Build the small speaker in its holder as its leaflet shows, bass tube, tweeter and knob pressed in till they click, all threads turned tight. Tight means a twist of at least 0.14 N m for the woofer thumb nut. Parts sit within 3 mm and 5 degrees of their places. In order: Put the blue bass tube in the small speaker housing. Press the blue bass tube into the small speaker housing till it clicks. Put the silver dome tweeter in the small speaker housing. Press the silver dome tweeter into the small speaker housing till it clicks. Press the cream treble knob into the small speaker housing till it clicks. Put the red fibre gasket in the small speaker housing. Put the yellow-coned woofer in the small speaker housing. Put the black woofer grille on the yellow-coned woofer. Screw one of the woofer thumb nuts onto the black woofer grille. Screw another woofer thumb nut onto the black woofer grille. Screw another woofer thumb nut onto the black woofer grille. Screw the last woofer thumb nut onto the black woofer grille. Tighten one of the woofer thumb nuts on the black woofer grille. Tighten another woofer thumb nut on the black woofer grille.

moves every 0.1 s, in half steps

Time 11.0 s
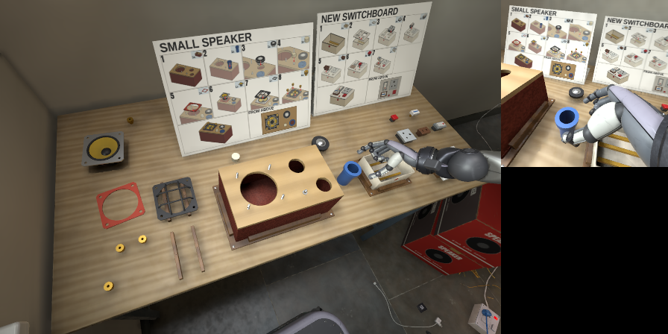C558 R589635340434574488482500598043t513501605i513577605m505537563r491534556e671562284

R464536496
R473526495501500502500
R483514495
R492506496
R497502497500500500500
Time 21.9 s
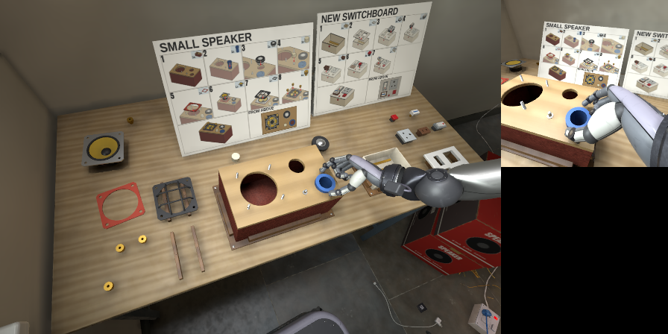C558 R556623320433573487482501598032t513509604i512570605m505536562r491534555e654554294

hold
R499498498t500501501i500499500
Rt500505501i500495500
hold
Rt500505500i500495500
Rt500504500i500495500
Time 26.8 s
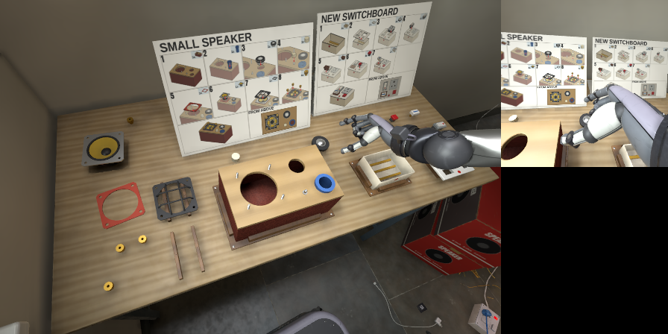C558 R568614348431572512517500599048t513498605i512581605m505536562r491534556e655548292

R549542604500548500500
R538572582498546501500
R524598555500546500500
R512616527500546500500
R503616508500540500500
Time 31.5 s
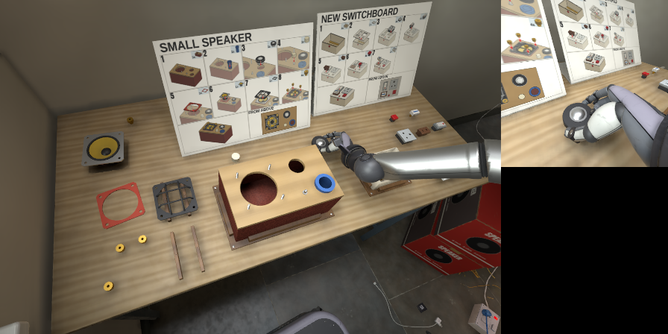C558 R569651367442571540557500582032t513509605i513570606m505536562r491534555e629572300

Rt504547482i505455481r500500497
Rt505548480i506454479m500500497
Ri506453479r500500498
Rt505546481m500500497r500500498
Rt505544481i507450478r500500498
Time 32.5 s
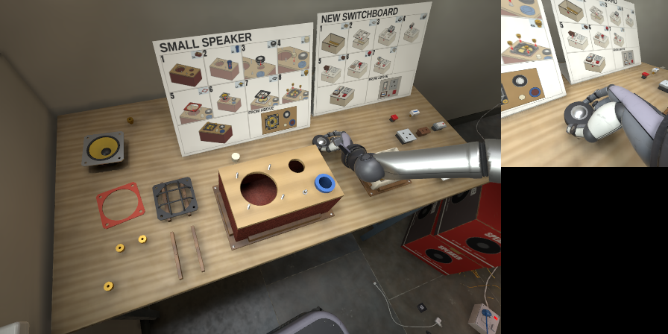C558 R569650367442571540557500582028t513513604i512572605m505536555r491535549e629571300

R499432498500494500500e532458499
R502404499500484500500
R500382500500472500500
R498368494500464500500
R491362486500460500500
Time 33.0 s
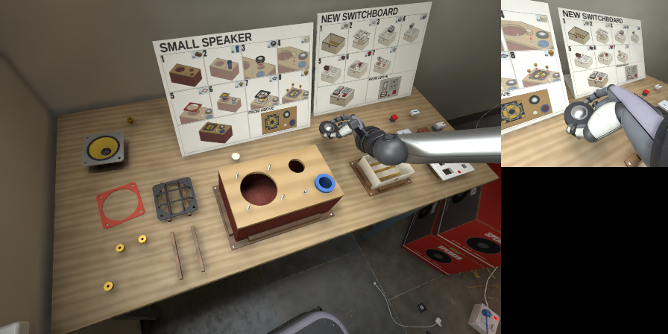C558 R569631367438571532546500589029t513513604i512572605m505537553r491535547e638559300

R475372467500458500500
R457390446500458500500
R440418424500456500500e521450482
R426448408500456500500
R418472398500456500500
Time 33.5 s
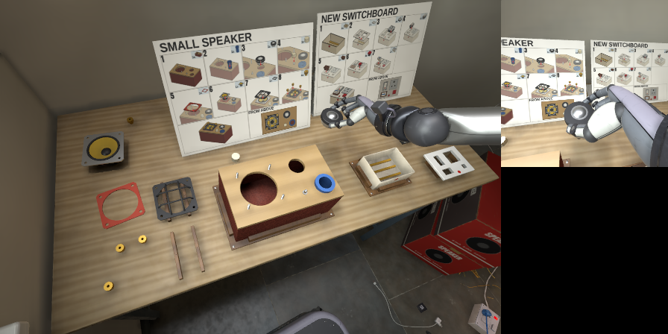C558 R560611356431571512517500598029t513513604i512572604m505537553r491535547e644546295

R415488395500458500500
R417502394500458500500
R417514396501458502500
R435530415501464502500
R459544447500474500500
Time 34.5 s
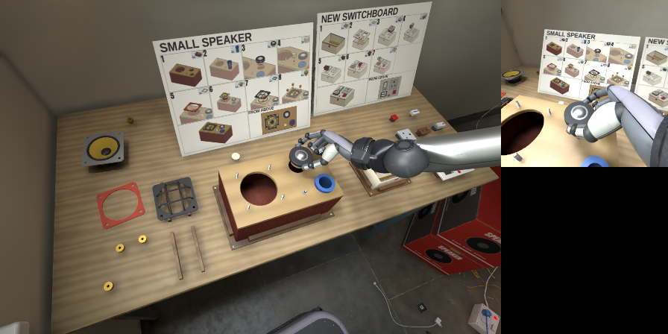C558 R541618331431571487482500598029t513513604i512572604m505537553r491535547e639550298

hold
R499498498
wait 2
R499500496501500502500
R499504496
R499508498
R499510498501500502500
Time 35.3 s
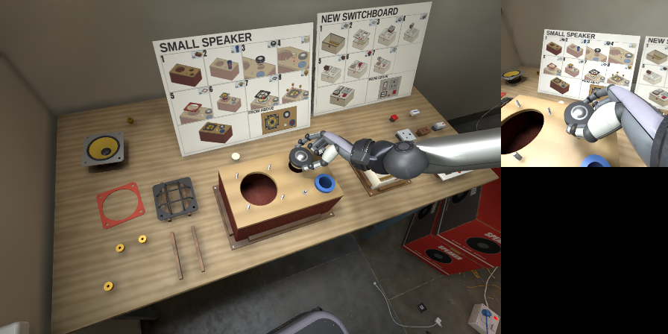C558 R541618331430571488482500598029t513513604i512572604m505537553r491535547e639551298

R499510498
R499512496501500502500
R499510496501500502500
R499512496501500502500
R499510496
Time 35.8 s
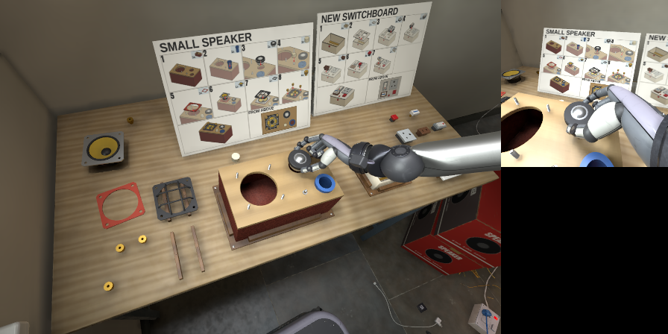C558 R541621331430570488482499598029t513513604i512572604m505537553r491535547e640554299

R499510496
R499512496
R499512498
R499512498
R499510498
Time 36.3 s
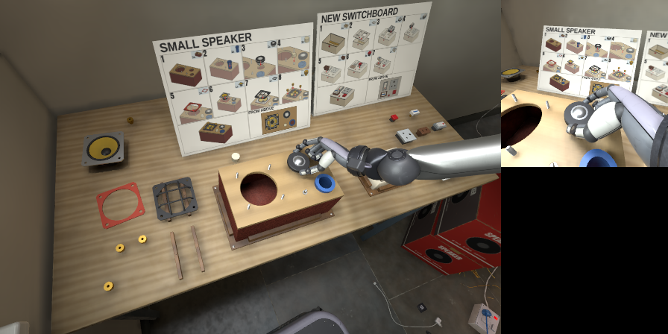C558 R541624331429570488482499598029t513513604i512572604m505537553r491535547e640557299

R499510498
R499510498
R499508498
hold
hold
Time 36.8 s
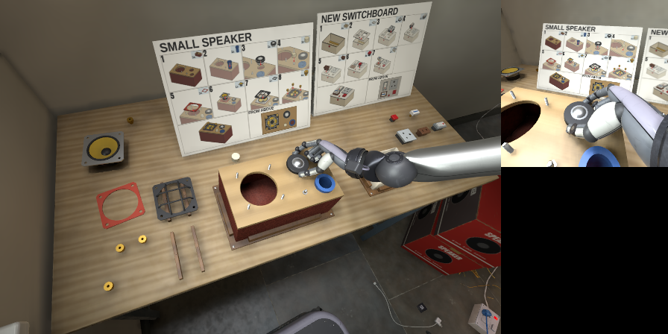C558 R541626331429570488482499598029t514513604i512572604m505537553r491535547e640559299

Rt503543482r500501499
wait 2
R497502497t501524494i503471495
Rt501500500i500499500r500499501
Rt500499500i500502500
Rt500498500i500503500
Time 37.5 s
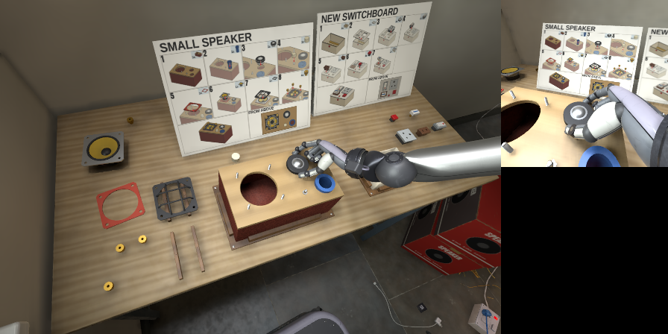C558 R541626331429570488482499598032t515511604i513574605m505537553r491536547e639559299

Rt499498500i500503500
Rt499491499i500505500m500499502r500500502
Rt498491499i500505500m500500505r500499504
Rt497492500m500499506r500498505
R499496498t497498501i499496501m500500507r500499506
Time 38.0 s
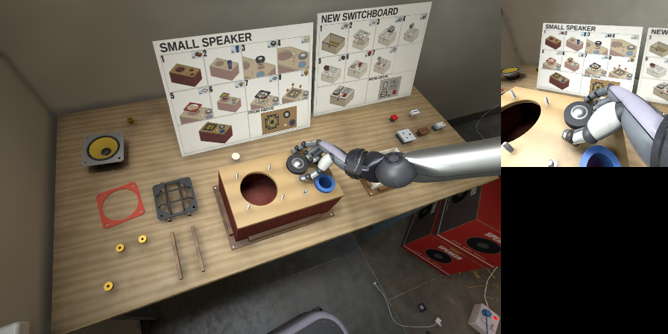C558 R541626331429570488482499598042t515503604i513580605m505537557r491534551e639559299

R499492498t498513500i500484501m500500504r500500503
R499488498t500531496i502468497m500501500r500501500
R499484498t503545486i505456487m500500497r500500498
R499484496r500500498
R499486496t503533490i504464490m500500497r500500498
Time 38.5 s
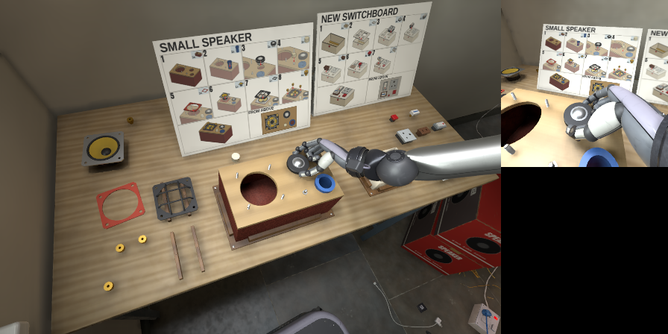C558 R541624331429570488482499598029t513512604i511571605m505537559r491534552e640557299

Rt501525494i504472494r500500498
Rt501516497i504480497m500500497r500500498
Rt500508499i503490499r500500498
Rt500499500i501499500m500500498r500501498
Ri501500500
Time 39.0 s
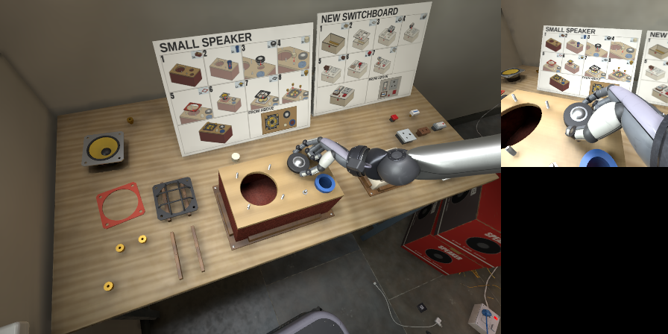C558 R541624331429570488482499598032t512510604i513572605m505537555r491535549e640557299

Ri500499500m500500502r500500501
Rt501512499i501488500m500500503r500499502
Rt502529494i502470495r500500502
Rt504543483i505457484m500500499r500501500
Rt503533486i504468486r500501498
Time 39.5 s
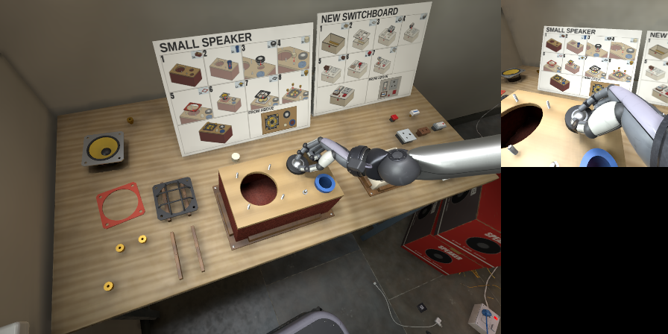C558 R541623331429570488482499598000t514534600i515548602m505537557r491535551e640556299

Rt499481505i498517504m500500506r500499504
Ri497520505r500499505
Rm500500505
Rt499491501i497518503r500500502
Ri499505500
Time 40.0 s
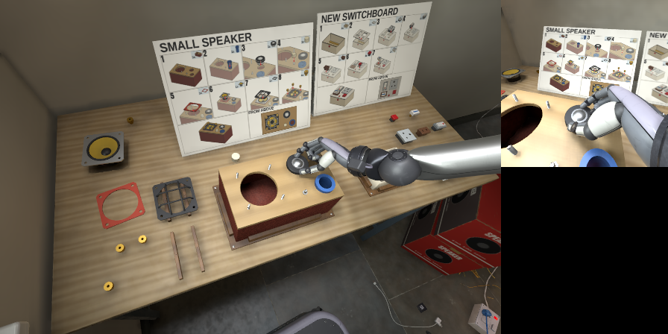C558 R541623331429570488482499598020t513516605i513562605m505537562r491534555e640557299

hold
R499498498
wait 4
R497500499
R497502499
R497504499
R499506498i500500501
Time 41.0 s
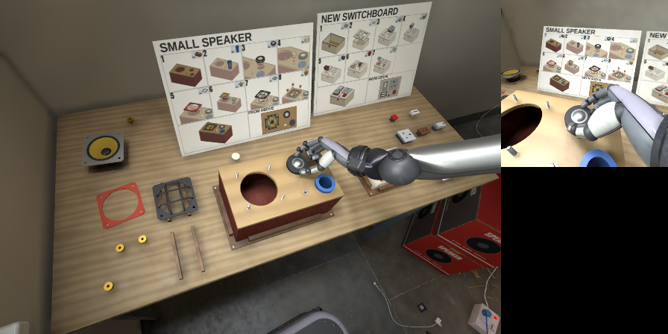C558 R541623331429570488482499598022t513516604i512564605m505537562r491534555e640556299

R499508498
R497510499
R497512497i499500500
R497514497
R497514497
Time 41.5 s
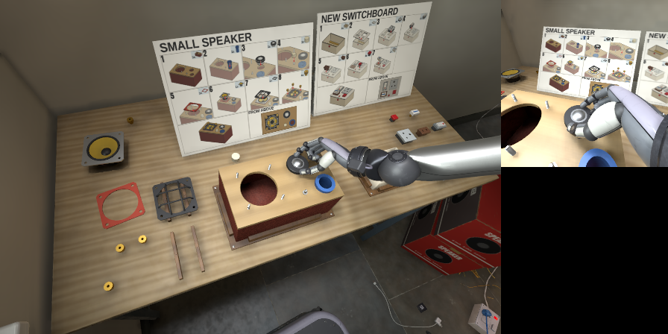C558 R542624331429569489482498598022t513516604i513564606m505537562r491534555e640557299

R497516497
R497518499
R497520499i498499499
R497522499
R497524499t498500500
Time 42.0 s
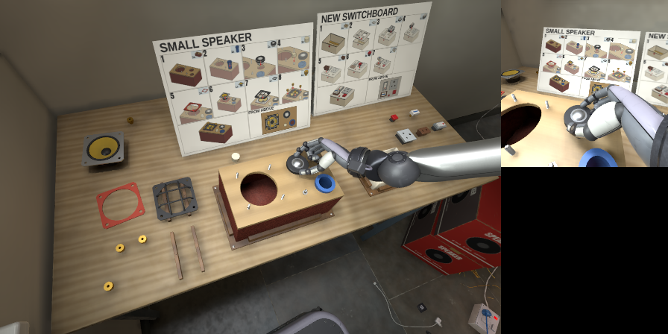C558 R542624331429569489482497598022t514515604i514564605m505537562r491534555e640558299

R497526497i497499500
R497526497
R497528497
hold
Rt498501500i496499500
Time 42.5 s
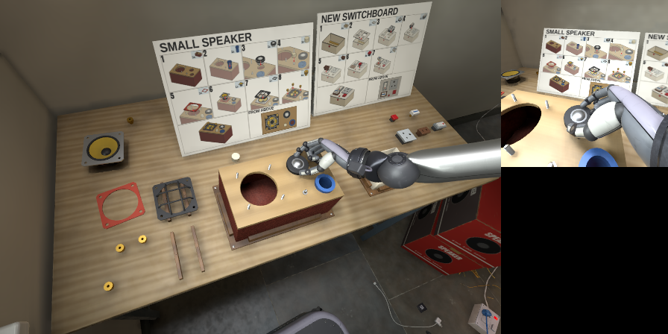C558 R542624331428569490483496598023t513515604i514563605m505537562r491534555e640559299

hold
hold
R497502499t498498500i495502501
R498474501493498494500
R503448508498492484500i495502500
R508426516505484473500t500499500i497502500
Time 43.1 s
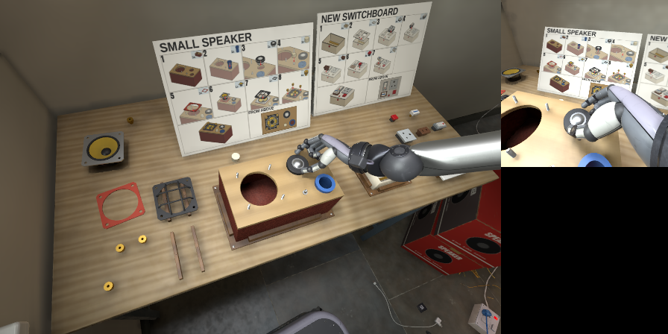C558 R542620332432572487480499598025t511513604i511566606m505536562r491534555e639554299

R517418524510478464500t501500500i500501500
R527424533513476459500t501500500i501500500
R537438548515476458500
R545450558516476458500i501499499
R548464561516476458500
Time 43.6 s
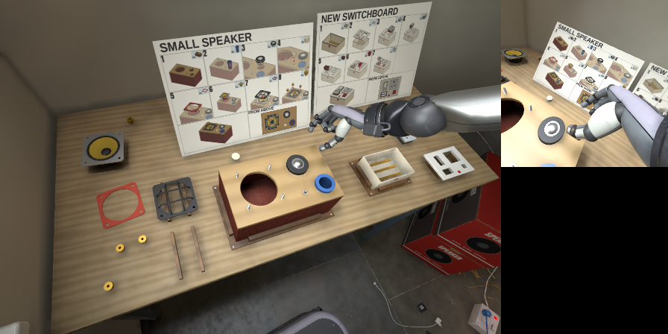C558 R549608340457589485463498593025t512513604i512565605m505536562r491534555e624526289

R547474559515478458500
R543484553511482466500
R535492545508488476500
R525496527505492485500
hold
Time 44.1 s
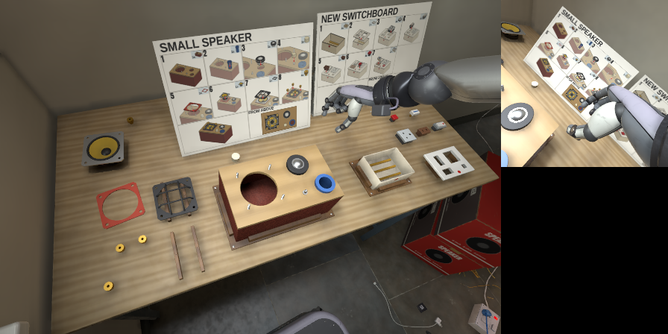C558 R557606350476596488453500588025t512513604i512565605m505536562r491534555e611521283

hold
hold
R499500498
hold
B504501505
B515506519
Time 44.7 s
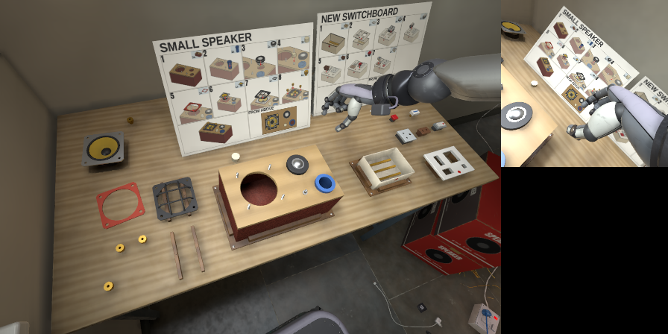C558 R556605350477597488451499587025t512513604i512565605m505536562r491534555e609521284

B528512537
B538517551
B542518555
B539517550
B529512538
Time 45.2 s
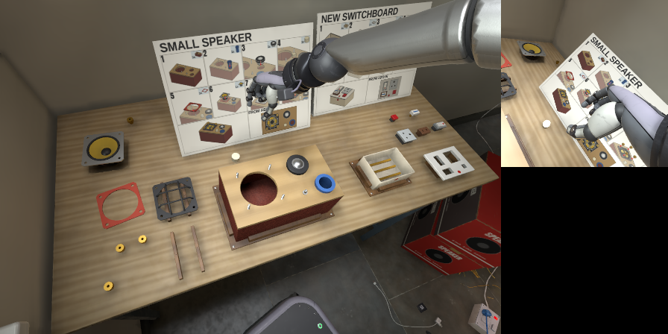C558 R510607355480597483436500577025t512513604i512565605m505536562r491534555e578521298

B514506519
hold
hold
hold
hold
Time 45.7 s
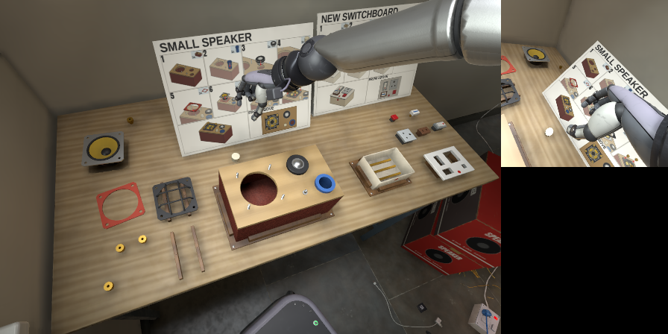C558 R507606354480597483435499576025t512513604i512565605m505536562r491534555e573521299

hold
hold
hold
R501524497
R499554498
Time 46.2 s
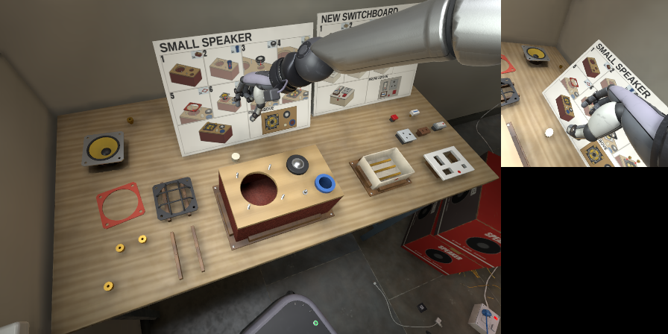C558 R507608354480597483435500576025t512513604i512565605m505536562r491534555e572521300

R497592499
R497616499
R499632498
R499632498
R501616497
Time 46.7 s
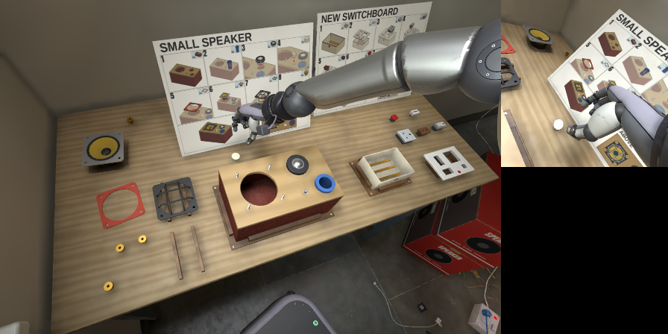C558 R506632354480597483435500576025t512513604i512565605m505536562r491534555e574537311

R502590499
R501554497
R501526497
hold
hold
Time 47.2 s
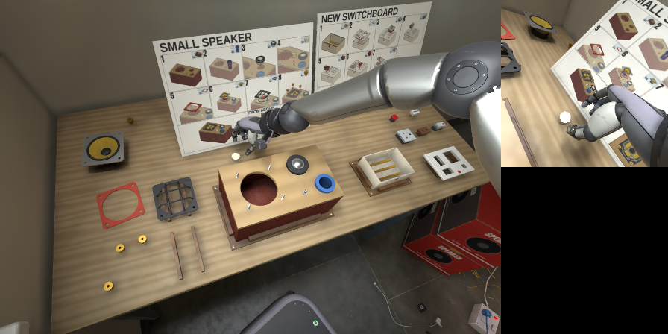C558 R507642354480597483435500576025t512513604i512565605m505536562r491534555e575547315

hold
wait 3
R492514496
R488532496
R483546495
R485552493
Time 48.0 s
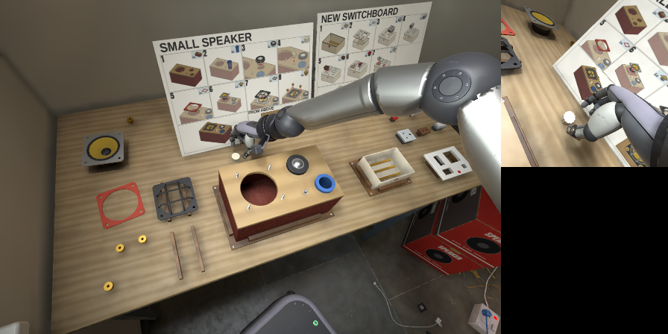C558 R505647354480597483435500576025t512513604i512565605m505536562r491534555e574551315

R486546492
R491536493
R495520493
hold
R499502496
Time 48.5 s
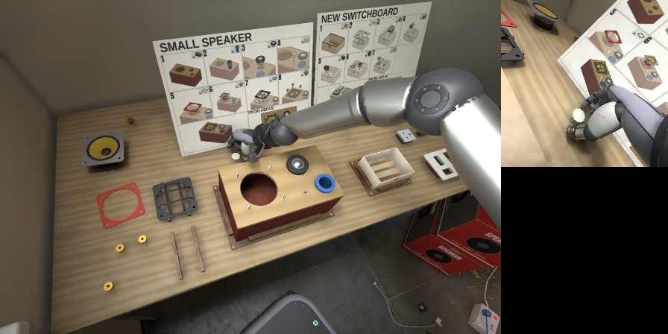C558 R503653353480597483435500576025t512513604i512565605m505536562r491534555e572558316

hold
hold
R499498498
Rt500505500i500495500
hold
Rt500505500
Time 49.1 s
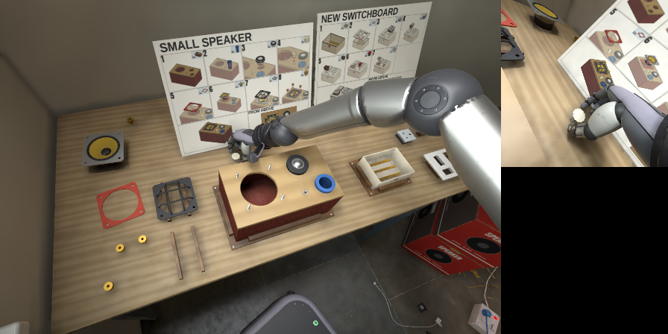C558 R503653353480597483435500576019t512517605i512561605m505536562r491534555e572558316

Rt500504500i500496500
Rt500504500i500496500
Rt500504500i500496500
Rt500505500i500496500
Rt500505500i500496500
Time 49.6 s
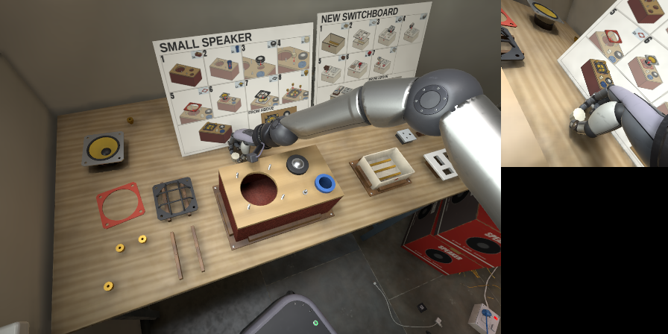C558 R503653353480597483435500576012t512523605i512557605m505536562r491534555e572558316

Rt500505500i500496500
Rt501504499i501496499
Rt501510497i502489497m500500498r500500498
Rt502517494i503483494m500500497
Rt502517494r500500498
Rt502518494i503482494m500500497r500500498
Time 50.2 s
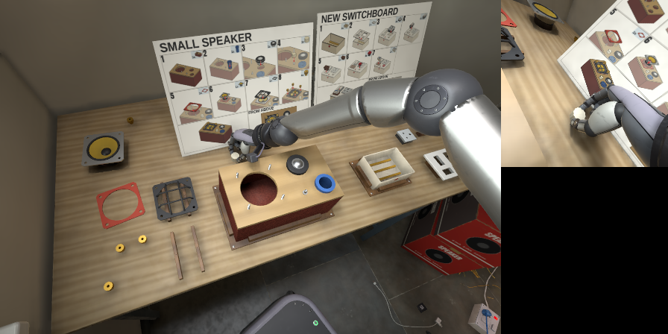C558 R503653353480597483435500576008t513525604i513555605m505536560r491534553e572558316

Rr500500498
Ri502482494m500500497r500500498
Rr500500498
hold
R499496498m500500498r500501498
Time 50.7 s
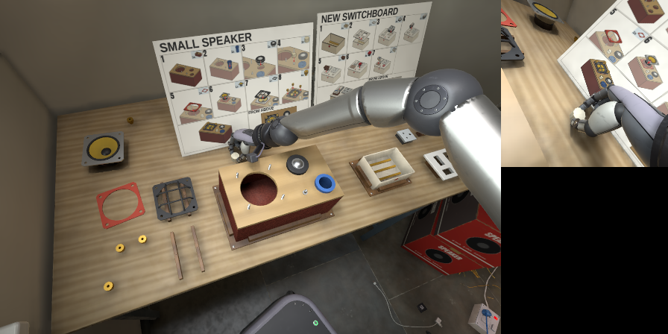C558 R503653353480597483435500576008t513525604i513555605m505537556r491534550e572558316

R499484498
R499468498
R499440496500494500500m500501498r500501498
R499414496500486500500
R499388498500474500500
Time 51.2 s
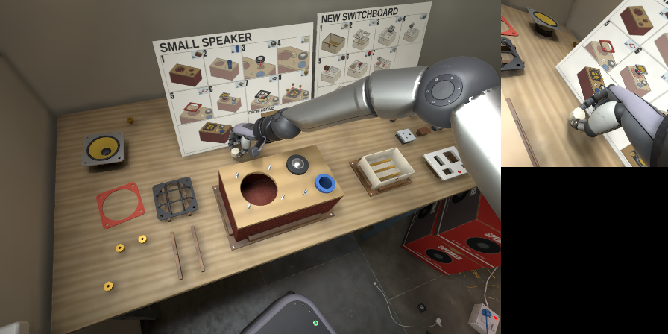C558 R503645353480597483433500574009t513525604i513555605m505537553r491536548e572551315

R501370497500464500500
R506362493499456498500
R515362484499452498500e524414472
R534374464499452498500
R554392444500450500500
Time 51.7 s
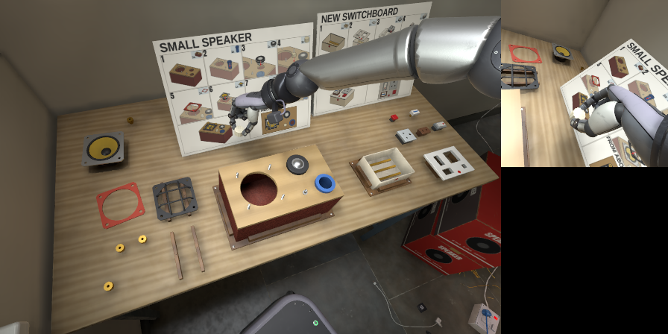C558 R505619351487597478414500552009t513525604i513555605m505538553r491536547e577533310

R574422424500450500500
R588452410500450500500
R596476401500450500500
R599490398498450501500
R598498396497450499500
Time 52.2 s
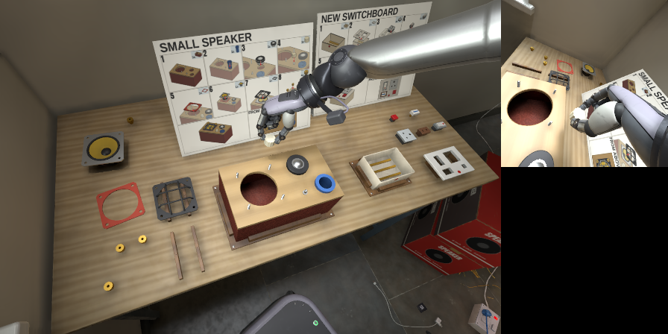C558 R523609334495597475402499519009t513525604i513555605m505538553r491536547e596523307

R598504396499450498500
R595514399499452498500e572490482
R586528409500454500500e560500489
R559544436498464501500
R531554463498476501500
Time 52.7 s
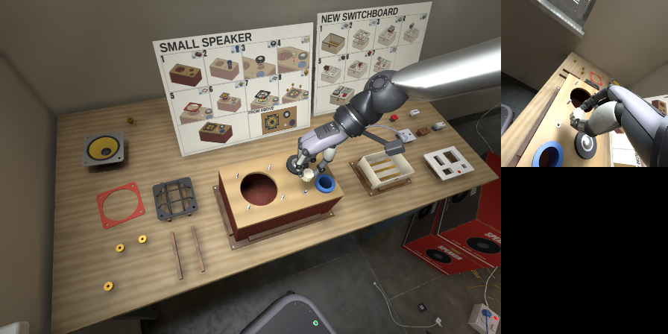C558 R542612316503597475401499487009t513525604i513555605m505538553r491536547e611521305

R512544485
hold
hold
hold
hold
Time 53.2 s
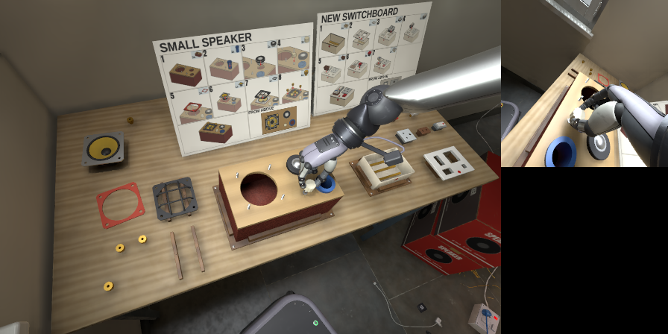C558 R544618314504597474402499482009t513525604i513555605m505538553r491536547e611525307

hold
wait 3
R499500498
R497506497502500499500
R497510497
R499512496503500501500
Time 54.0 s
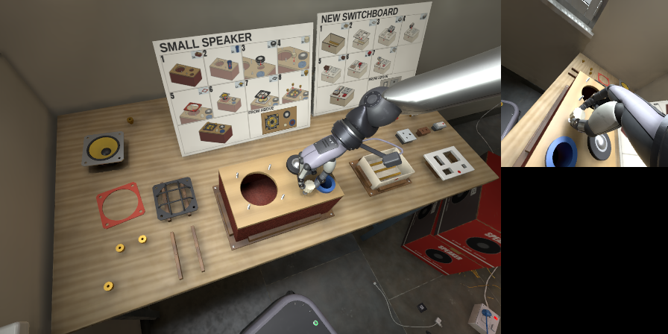C558 R544619314504597475402500482009t513525604i513555605m505538553r491536547e610525308

R499512496
R499512498
R499512498
R499512498
R499512498
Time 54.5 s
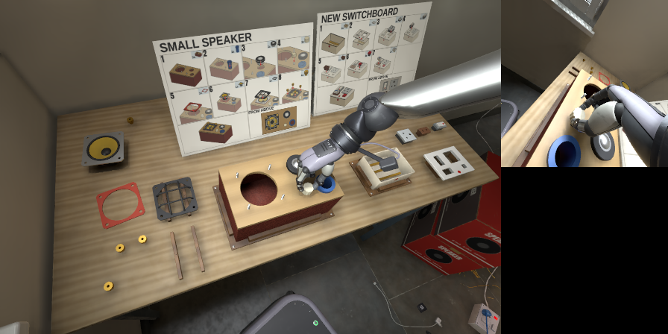C558 R544622314504597475402499482009t513525604i513555605m505538553r491536547e611527309

R499512498
R499510498
hold
hold
hold
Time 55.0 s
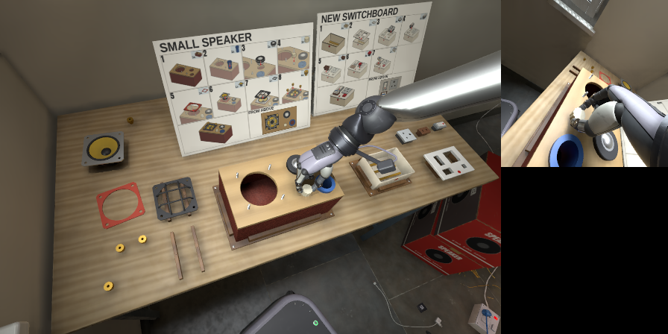C558 R544623314503597475402499482009t513525604i513555605m505538553r491536547e610528310

R499500498
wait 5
R499500498
hold
hold
R499502498t504525490i504475489
R499504498t504528488i505472487
Rt504529487i505471486
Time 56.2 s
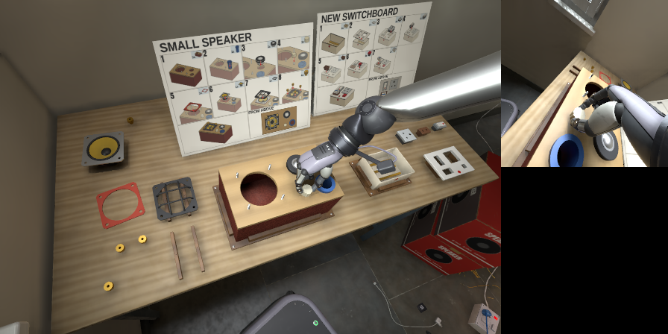C558 R544624314503597475402499482008t513525604i514555605m505538553r491536547e610528310

R499506498
R497508499
hold
R497510499
R499510498
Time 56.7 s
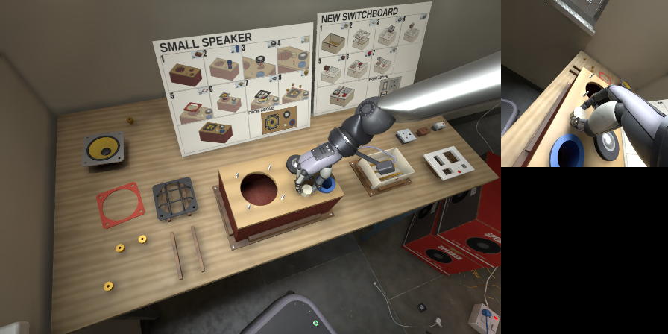C558 R544624314503597475402499482008t514526604i513555605m505538553r491536547e610529310

R499510498
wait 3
R499506498
R499504498
hold
R499502498
R499500498
R499500498
R499498498
R499496498
hold
R499494498
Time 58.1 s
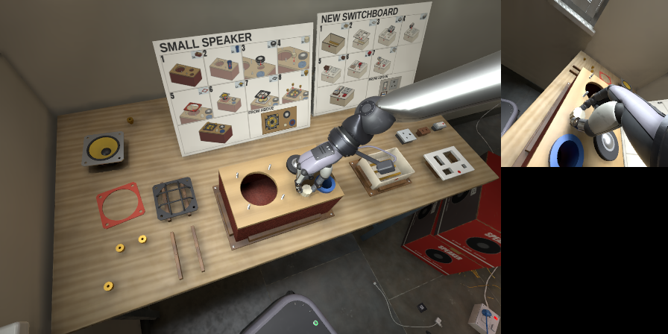C558 R544624314504597475402499482008t514525604i513555605m505538553r491536547e610529310

R499494498t502528487
R499492498
hold
R499494498
hold
hold
R499498498
hold
hold
hold
R499498498
hold
hold
hold
R499498498
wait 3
Rt501523491i504476490
Rt500509497i501490497
